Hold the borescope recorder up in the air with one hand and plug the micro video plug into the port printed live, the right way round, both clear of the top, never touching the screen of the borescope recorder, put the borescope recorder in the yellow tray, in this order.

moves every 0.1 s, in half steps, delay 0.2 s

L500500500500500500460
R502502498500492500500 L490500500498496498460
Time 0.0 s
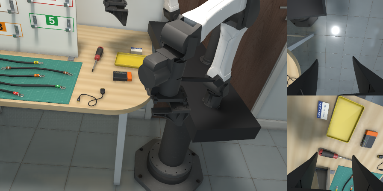C538 R493629546501600500517500402075 L543629391501600499518499402075

R501504496502480502500 L474500503495488497460
R502508491505464505500 L450498505493478493481
R504514487507448507500 L430498507488470492500
R505518485509438506500 L419502511484464491500
R506520487509434504500 L415508514482464493500
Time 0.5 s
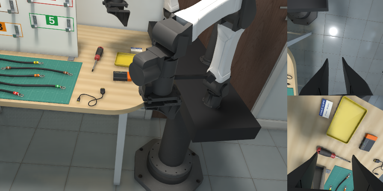C538 R494630545498600501533502406075 L536629391504600496527495404030

R503520485511432504500 L414512518481466495500
R501522484511432506500 L415514524481468497500
R500522480511432506500 L416518530480468500500
R502524479513434506500 L417522534480468502500
R502522475513434506500 L420526539480470502500
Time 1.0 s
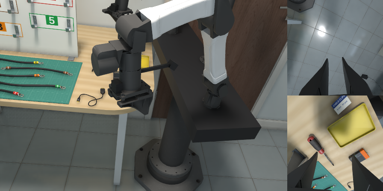C538 R494634541491599506577511437075 L516631395511598483552480417030

R501522473513432506500 L425526544480472504500
R501522471515432505500 L427526548481474506500
R503524471515434505500 L426526550479474508500
R504522469517434505500 L426528550479474510500
R506522466517434505500 L428530552480474512500
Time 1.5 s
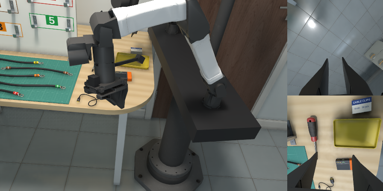C538 R494638535482598509597519487075 L498637405512595471571471436030

R507522462517434505500 L433532555482476513500
R509524462517434505500 L438534560482476515500
R511524459520434507500 L441536564481478516500
R513522459520434507500 L443536565481478516500
R515522459520434507500 L445536565483478517500
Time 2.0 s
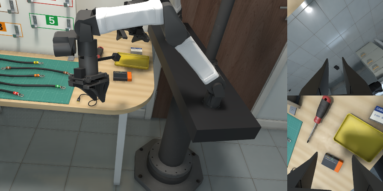C538 R496643526473596508588522542075 L482644418509591459586472457030

R517522458520436507500 L449536564484478521500
R521524458522436508500 L451536566484480523500
R522526455522436508500 L452536570484482523500
R527528456522436508500 L453536574486482525500
R529526456524436510500 L456536579486482525500
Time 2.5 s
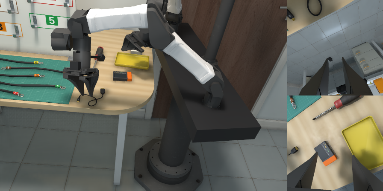C538 R500647516463593506553516583075 L469652433502585447595483476030

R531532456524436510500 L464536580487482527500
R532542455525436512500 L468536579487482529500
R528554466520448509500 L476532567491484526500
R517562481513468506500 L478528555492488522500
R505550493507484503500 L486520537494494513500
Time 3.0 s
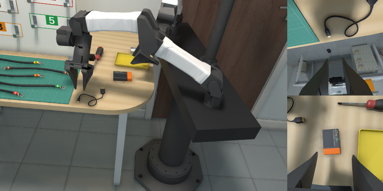C538 R507655505454589500504502600075 L459660451492579439600503491030

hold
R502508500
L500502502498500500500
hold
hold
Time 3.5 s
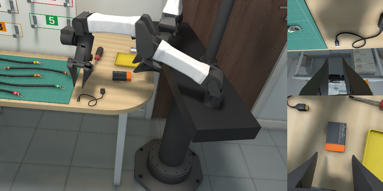C538 R508662503453588499493498600075 L457663458488576436599511495030

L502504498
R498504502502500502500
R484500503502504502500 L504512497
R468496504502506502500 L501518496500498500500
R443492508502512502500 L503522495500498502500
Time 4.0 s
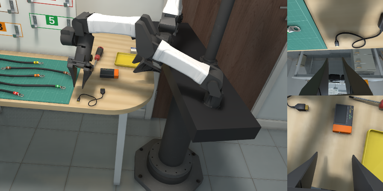C538 R508662503453588499494498600075 L457663457488576436599511495030

R423492512502518502500 L501522496501498504500
R430510515502516502500 L501520492503498506500
R448532514502510502500 L498520490503496506500
R469542510 L498516488
R480538504502502502500 L497512492
